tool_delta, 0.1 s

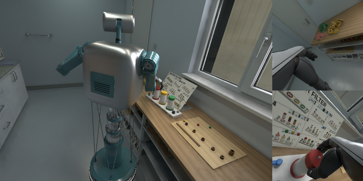R 269 589 1331, 1 100 -1, 96 -1 -26, 55, tips 14 12 124, 23 82 126, 5 82 126. L -442 460 1457, 0 100 0, -38 0 -92, 96, tips 15 12 123, 21 -106 124, 4 -106 125. Base. Camera 741, 4 43 90, 100 -8 0

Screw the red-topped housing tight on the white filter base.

R503500500500500475502t501498500i500502500m500501500 L500499500500500500500 B500500500
